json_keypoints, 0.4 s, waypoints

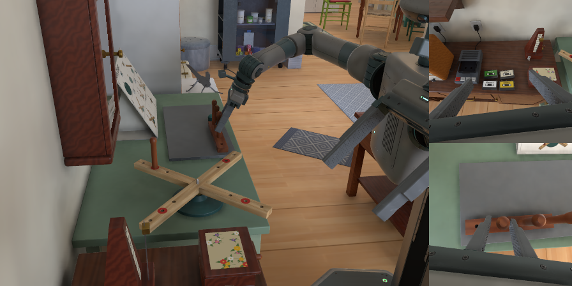R 588 -404 79, 42 -1 -91, -1 -100 0, 42. L 360 498 408, 65 20 -73, 31 -95 2, 128. Base. Camera 555 1034 743, 3 -89 -46, -100 -4 1
{"right": {"points": [537.1, -403.1, 188.1, 588.2, -373.0, 79.3, 587.4, -434.7, 79.4]}, "left": {"points": [282.0, 473.9, 496.0, 383.3, 427.4, 409.8, 336.9, 567.9, 406.3]}, "base": [0.0, 0.0, 0.000]}

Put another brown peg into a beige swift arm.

{"right": {"points": [536.7, -402.9, 183.6, 587.4, -392.8, 74.7, 587.1, -414.5, 74.8]}, "left": {"points": [281.6, 473.9, 496.0, 383.1, 427.4, 409.8, 336.6, 567.8, 406.4]}, "base": [0.0, -0.2, 0.000]}
